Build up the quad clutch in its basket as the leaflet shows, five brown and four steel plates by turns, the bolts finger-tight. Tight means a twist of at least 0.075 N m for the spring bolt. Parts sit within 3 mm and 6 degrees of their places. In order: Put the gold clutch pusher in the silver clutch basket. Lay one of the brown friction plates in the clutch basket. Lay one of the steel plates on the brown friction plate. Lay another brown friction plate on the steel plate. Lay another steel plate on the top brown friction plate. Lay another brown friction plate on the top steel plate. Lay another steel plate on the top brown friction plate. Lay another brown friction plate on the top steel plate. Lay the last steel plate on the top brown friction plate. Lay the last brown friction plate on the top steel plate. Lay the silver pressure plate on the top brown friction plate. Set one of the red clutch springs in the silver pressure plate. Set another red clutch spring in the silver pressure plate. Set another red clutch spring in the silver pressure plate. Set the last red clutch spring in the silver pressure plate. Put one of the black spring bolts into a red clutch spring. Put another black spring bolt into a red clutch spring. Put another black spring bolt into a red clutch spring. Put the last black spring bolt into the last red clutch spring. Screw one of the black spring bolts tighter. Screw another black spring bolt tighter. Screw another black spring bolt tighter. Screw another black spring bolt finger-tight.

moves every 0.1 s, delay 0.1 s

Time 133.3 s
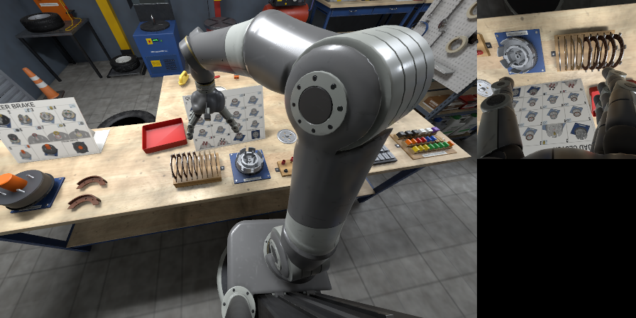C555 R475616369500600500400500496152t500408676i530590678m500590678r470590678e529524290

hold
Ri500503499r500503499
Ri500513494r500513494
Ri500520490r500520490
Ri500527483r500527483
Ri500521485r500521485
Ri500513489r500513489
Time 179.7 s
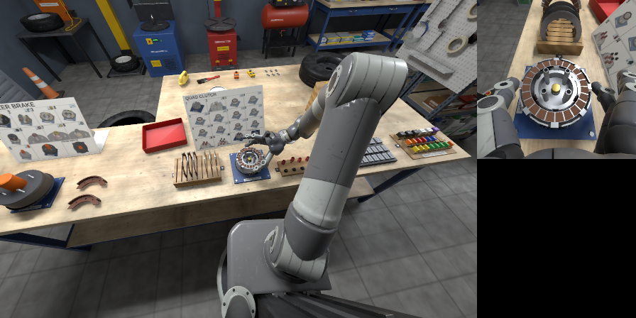C555 R517664371420559487484500599134t500418676i530611668m500576678r470611667e559543323

R500513499
R500508499
hold
hold
hold
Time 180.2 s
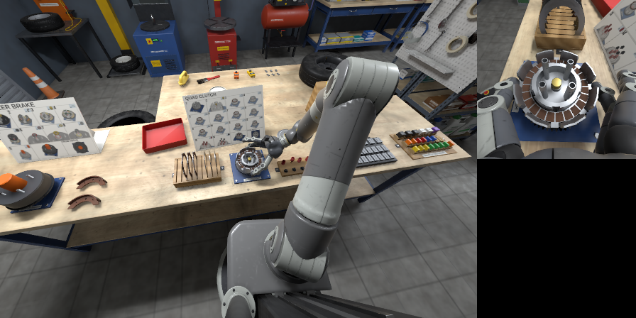C555 R516670370420559487484500599134t500419676i530611668m500576678r470611667e560546327

Rt500502500m500497500
Rt500499500m500499500
Rt500498500m500501500
Rt500497500m500503500
Rt500496500m500504500
Rt500496500i500504497m500506500r500504498
Ri500509494r500509494
Rt500499500i500510492r500510493
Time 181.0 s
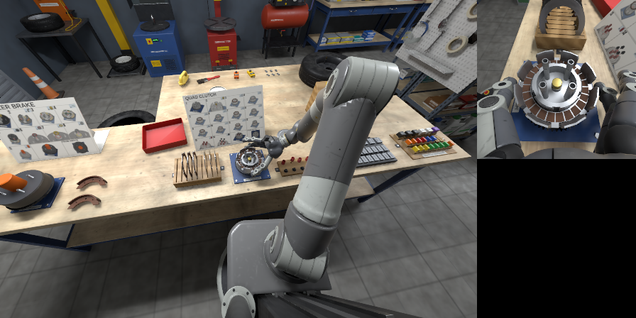C555 R516670370421559487484500599147t500413676i530613666m500583678r470613666e560546326

Ri500509493r500508493
Rr500506495
Ri500504497
hold
hold
R500488501
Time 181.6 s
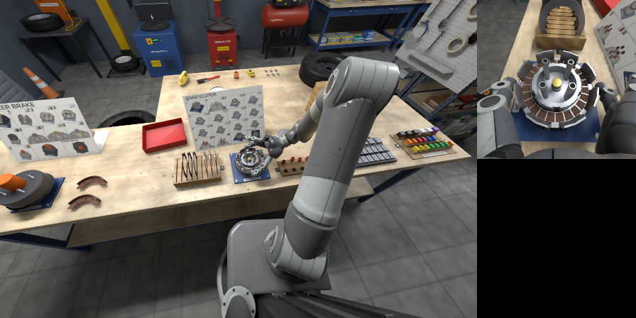C555 R516670370421559487484500599149t500413676i530625657m500585678r470624657e560546326

R499474501
R497460499500500499500
R493453498500500497500t500504500m500495500
R482455498501500491500t500505500m500494500
R470463496502499486500m500494500
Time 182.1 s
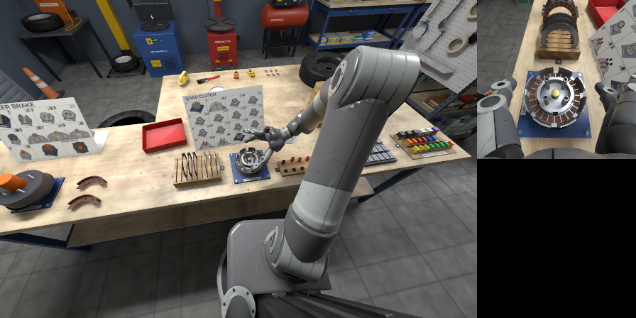C555 R514652370423563488485500599143t500415676i530625657m500582678r470624657e551533311

R461473495503499484500t500503500
R460482495503500483500t500503500
R462487495503500482500t500503501i500499501m500492502r500499501
R463488496503499482500t500501500i500500499m500501500r500500499
R465491496503499482500m500502500
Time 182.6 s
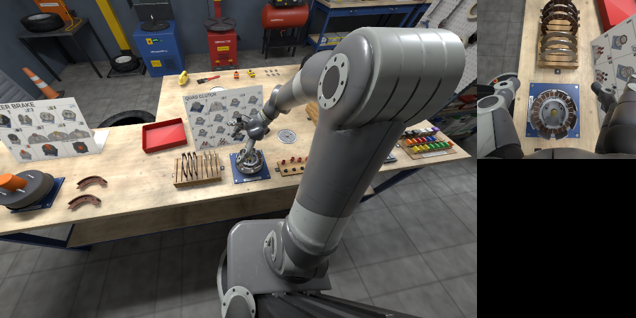C555 R496641368444583491484501599133t500420676i530624657m500576678r470624657e539525295

R468494496503500482500i500502498r500501499
R470496497504500482500i500505496
R471498496504500481500
R473501497503499481500i500502498
R475503498503500482500
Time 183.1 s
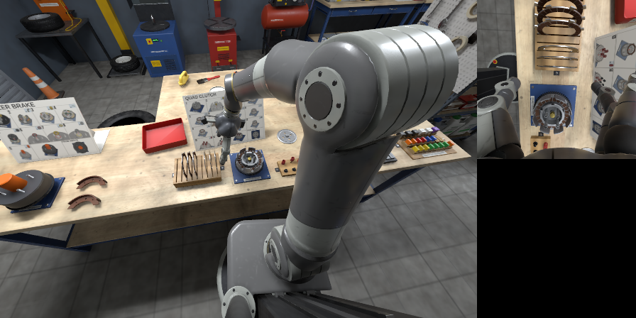C555 R478638366480598496484500599134t500420676i530625657m500577678r470625657e529524290

R477505498504500482500
R478506497504499481500
R478508497503500481500
R478511498503500482500
R478520497503499484500
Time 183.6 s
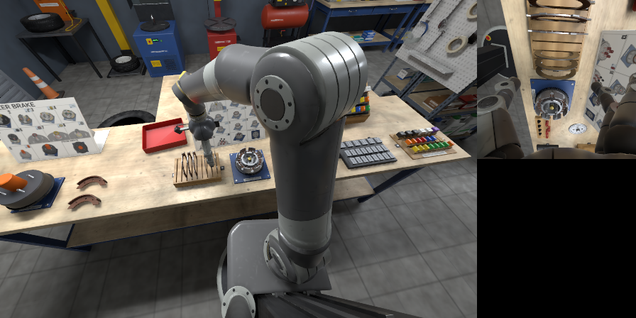C555 R466641365514599502484500599134t500420676i530625657m500578678r470625657e514530298

R479528496502499487500
R485528497501500492500
R493522499
R498511499
R500503499
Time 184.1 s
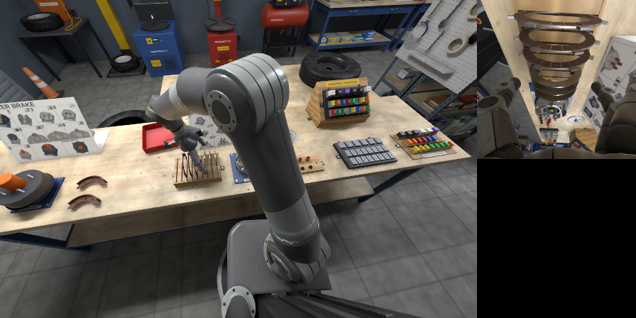C555 R459653364530595505483500599134t500420676i530625657m500578678r470625657e503537305

R500500500
hold
R501500500500500500500
hold
R500505500
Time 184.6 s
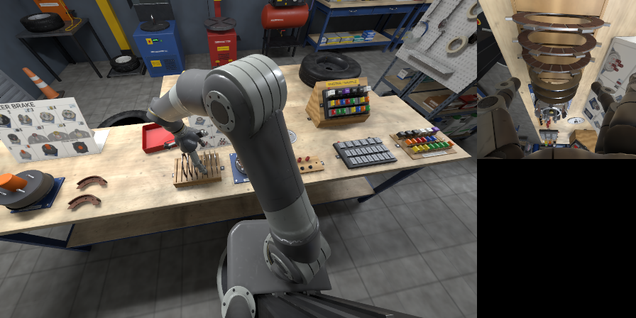C555 R459654364530595505483500599134t500420676i530625657m500578678r470625657e502537305

R501513500
R502520500
R502522500
R502520500
R501516500
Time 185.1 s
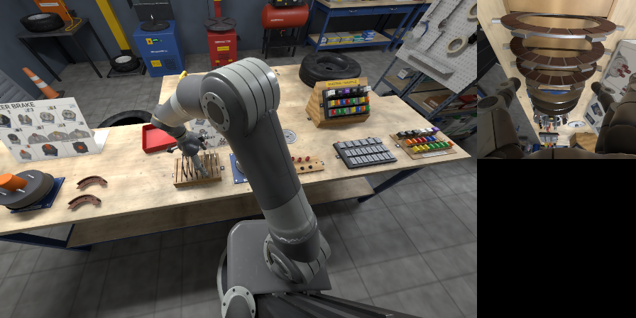C555 R459662364530595505483500599134t500420676i530625657m500578678r470625657e500539308

R501511500
hold
R500500500
hold
Rt500508500m500492500
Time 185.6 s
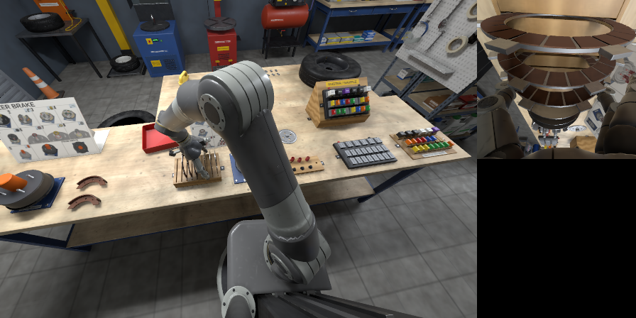C555 R459667364530595505483500599134t500420676i530625657m500578678r470625657e499541309

Rt500512500m500489500
Rm500489500
Rt500507500m500490500
Rt500495500i500499501m500498500r500499501
Rt500499501i500494505m500494501r500494505
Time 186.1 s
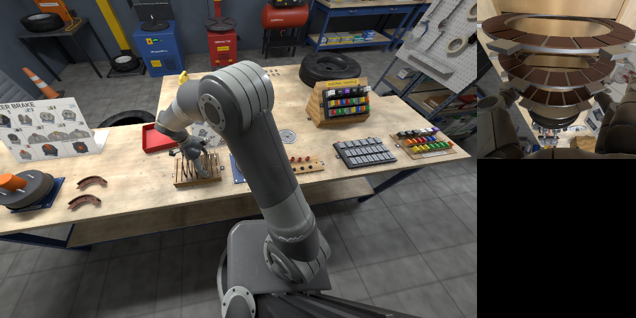C555 R459667364530595505483500599114t500429676i530625657m500567678r470625657e499541309

Ri500493506r500493506
Rt500507500i500492506m500490500r500492506
Ri500492506r500492506
Ri500492506m500491500r500492506
Ri500492505r500492505
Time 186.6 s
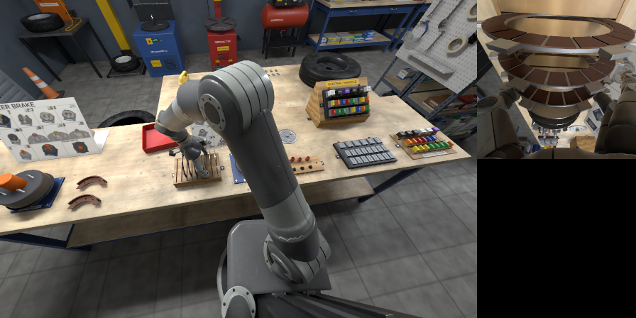C555 R459667364530595505483500599113t500428676i530613666m500565678r470613666e499541309

Ri500492505r500492505
Ri500492505r500492505
R500494500i500492505r500492505
R500483500r500492504
R500470500500500501500
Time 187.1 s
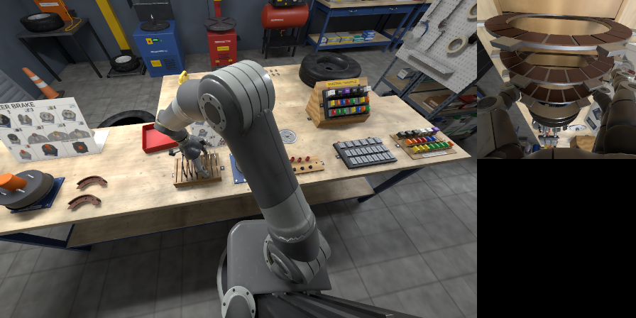C555 R459665364530595505483500599113t500428676i530602673m500565678r470602673e500541309

R499460500499500502500
R499453500499500503500
R499448500498499503500
R504452500497499507500
R513463502496499512500
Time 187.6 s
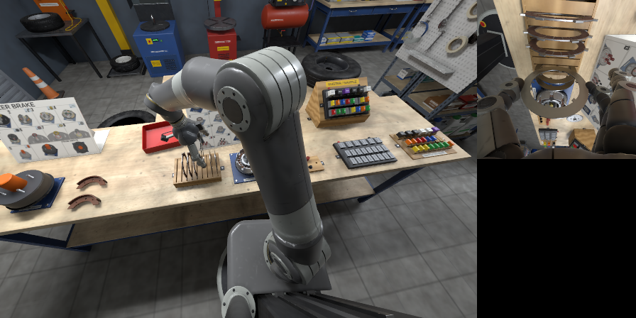C555 R459638364522598503482501598113t500428676i530600674m500565678r470598675e511531299

R521476503495498515500
R524487504494498517500
R525495504494498518500
R526499504494498518500
R527499503494498518500
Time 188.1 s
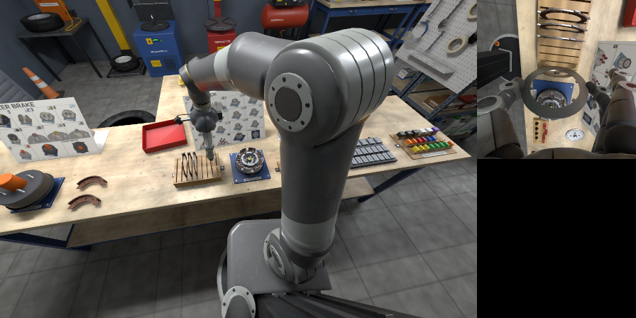C555 R471631365491599493477504597113t500428676i530600674m500565678r470598675e526525292

R527499503494498519500
R526500504494498519500
R526501504494498518500
R526502504494498518500
R527504504494498518500
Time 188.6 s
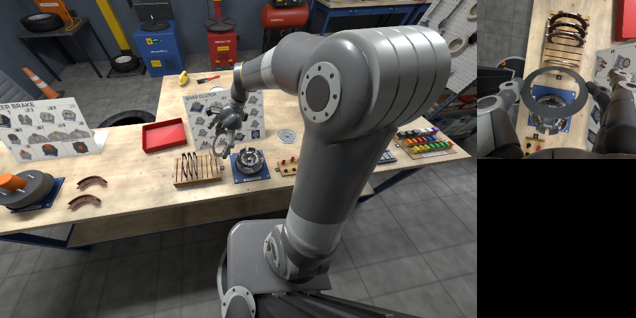C555 R485631367458589482470505595113t500428676i530600674m500565678r470598675e535525293

R528507505494498518500
R527509505494498518500
R527510504494498518500
R528512504494497518500
R528514505494497518500
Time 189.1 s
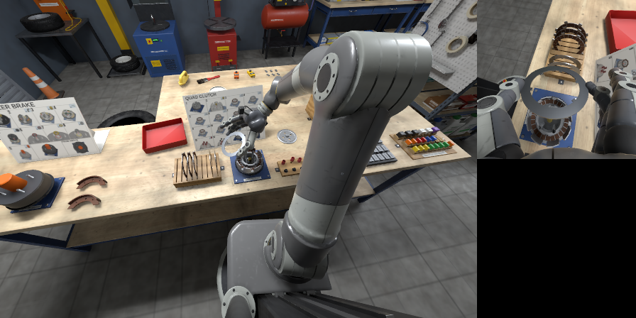C555 R499636369432567471464504593113t500428676i530600674m500565678r470598675e545531309

R528517505493498518500
R527518504494498518500
R527520504494497518500
R525524504494498516500
R519530503496499512500
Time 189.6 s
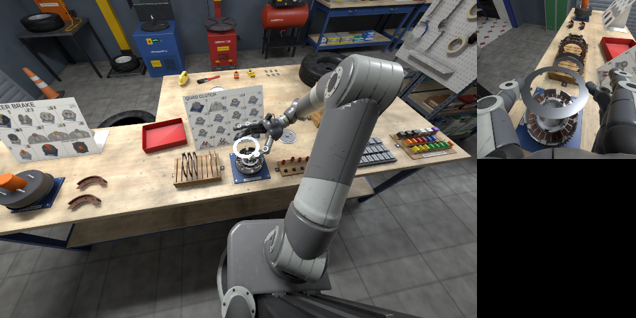C555 R512644371417540462459501591113t500428676i530600674m500565678r470598675e559545325

R512530501497499508500
R505526500
R501518500500500501500
R500508499
R500501500
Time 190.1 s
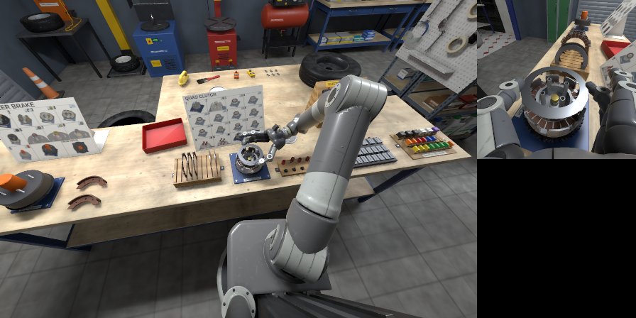C555 R517657371413530460458500591113t500428676i530600674m500565678r470598675e570560336

hold
hold
R499504500500500499500
R499509500
R499510500
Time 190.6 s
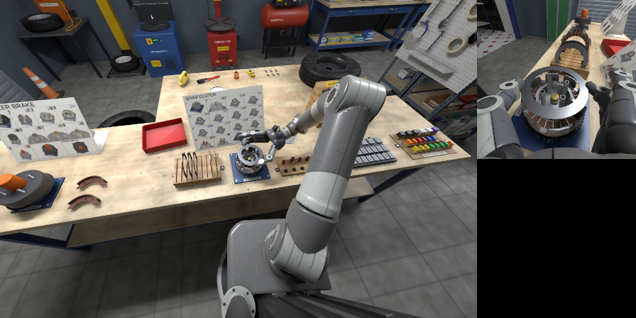C555 R516659372414531460458500591113t500428676i530600674m500565678r470598675e570561337

R500508500
R500504500
hold
R500500500
hold
R500500500499500500500t500505501m500493501
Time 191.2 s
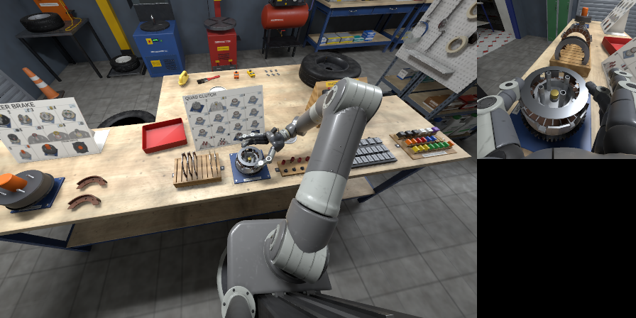C555 R516661372414531460458500591113t500428676i530600674m500565678r470598675e570563338

Rt500502500m500498500
Rt500499500m500501500
Rt500497500m500502500
Rt500496500m500503500
Rt500494500i500504497m500507500r500505498
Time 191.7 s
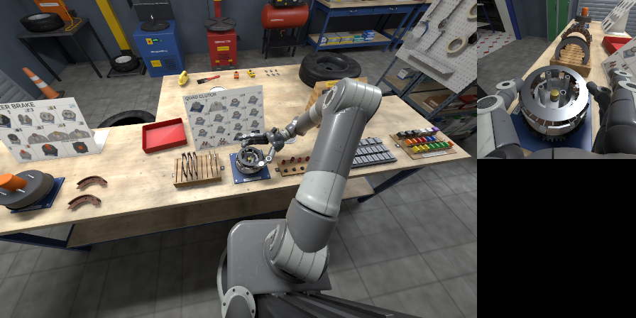C555 R516661372414530460458501591116t500427676i530600674m500566678r470598675e570563338

Ri500514491m500509500r500514492
Ri500516490r500519488
Rt500500501i500517488r500518488
Ri500512491r500512491
Rt500501500r500507494
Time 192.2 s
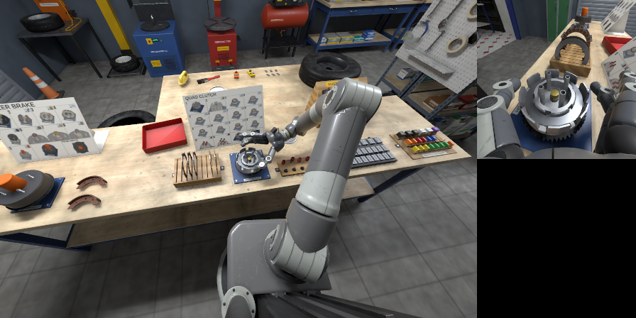C555 R516661372414530460458501591132t500421676i530618662m500576678r470619662e570563338

Ri500504496r500504496
hold
R500498500i500502498r500502499
R499488500500500499500
R498477499501500498500t500495500m500505500e490481489
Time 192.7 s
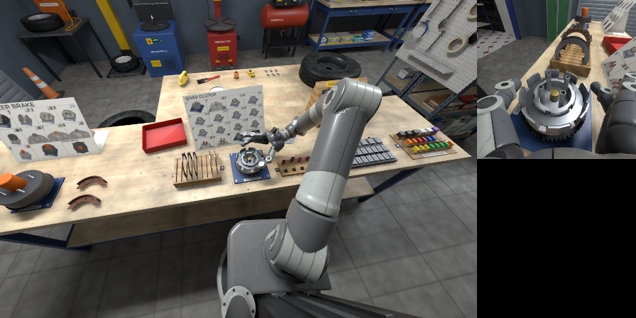C555 R516660372414530460458501591131t500422676i530621660m500576678r470625657e569561337

R491468496502500494500t500492501m500510500
R483466495503501489500t500492500
R478472494505501485500t500495500
R476481493505501484500i500503497
R475487493505501483500
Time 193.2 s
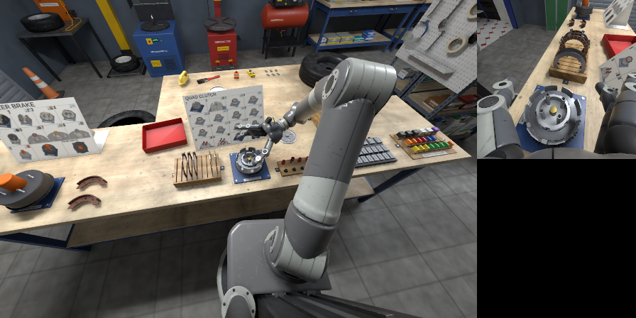C555 R510646370419546463460503592149t500414676i530623659m500586678r470625657e558545326

R475489493506501483500
R474489492506501483500
R474490493506502483500
R474491493506502482500
R474491493506501482500
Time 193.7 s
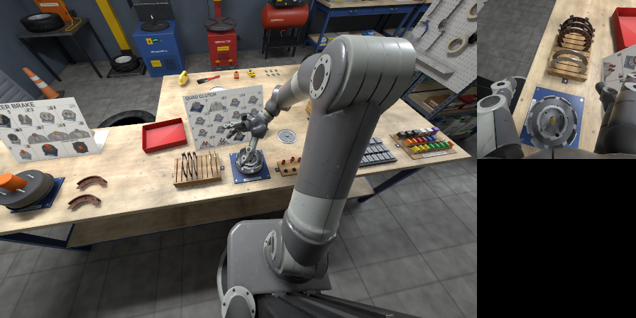C555 R495640366440575472465506593150t500412676i530622659m500586678r470625657e539529304

R474491493506501483500
R474493493506502483500
R473494492506502483500
R472494492505501482500
R471495493505501482500
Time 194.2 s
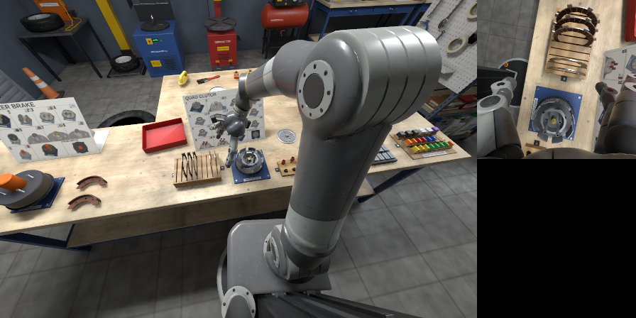C555 R481637362467593482470507595150t500412676i530622659m500586678r470625657e531525292

R471497494506501483500
R471498493506501483500
R471498493506502483500
R471499493506502483500
R471499493506501482500
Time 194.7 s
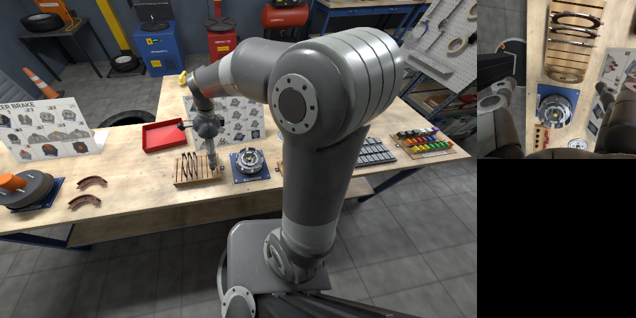C555 R467635359496600492475507597150t500412676i530622659m500586678r470625657e523526292

R471500493505501482500
R470501494505501483500
R471501494506501483500
R471500493506501482500
R471501493506502482500
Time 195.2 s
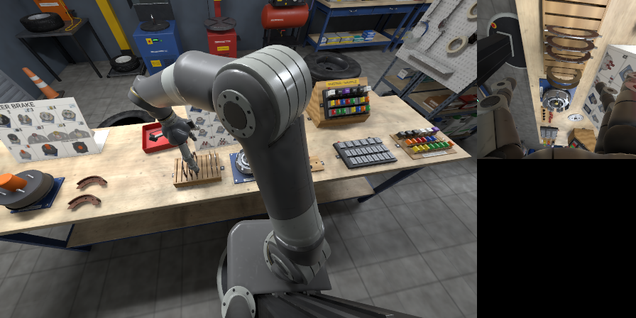C555 R452635356528596502480504598150t500412676i530622659m500586678r470625657e505533298

R471505493505501483500
R472515493504501485500
R474525494504501487500
R483526497502500492500
R492522498
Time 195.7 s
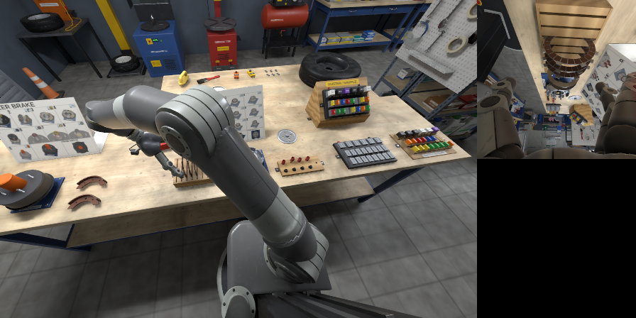C555 R436642352556582510483500599150t500412676i530622659m500586678r470625657e478551302

R499511499
hold
hold
hold
hold
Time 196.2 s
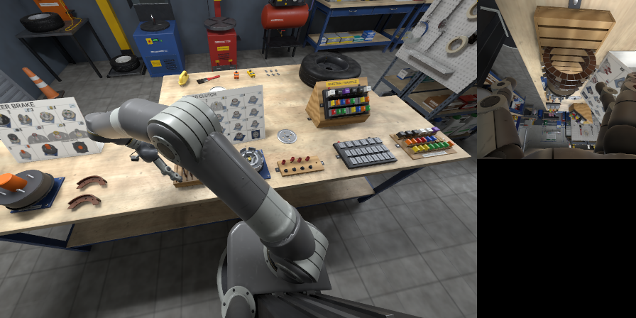C555 R435646352557582510483500599150t500412676i530622659m500586678r470625657e477553303

hold
R500509501
R501516501
R501518501
R500515501500500501500
